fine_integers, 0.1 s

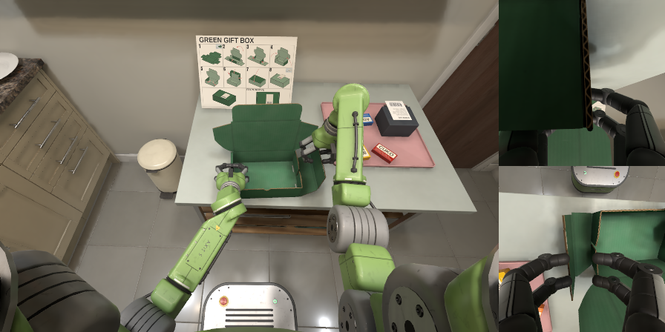R 535 -223 132, 1 11 -99, -3 99 11, 29, tips 19 -23 130, 18 22 131, -18 22 131, -18 -22 130. L 537 63 61, 83 4 -55, -1 100 5, 5, tips 18 10 130, 18 -12 128, -18 -7 129, -18 4 129. Base. Head 0 57. Camera 97 -1 764, 54 0 -84, 0 -100 0
53516,-22285,13239,-427,31296,1655,2925,1862,-2315,13048,1842,2210,13056,-1842,2233,13068,-1842,-2246,13039,53734,6315,6138,156,21578,595,519,1787,966,12976,1842,-1153,12759,-1842,-651,12902,-1842,372,12869,0,0,0,17,10001

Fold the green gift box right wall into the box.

53675,-22355,13563,-410,31365,1612,2973,1866,-2334,13047,1842,2249,13051,-1842,2252,13066,-1842,-2273,13030,53714,6542,4700,129,21797,635,0,1804,-619,11904,1842,437,11686,-1842,1993,11167,-1842,-1968,11138,-7,-9,-3,18,9999
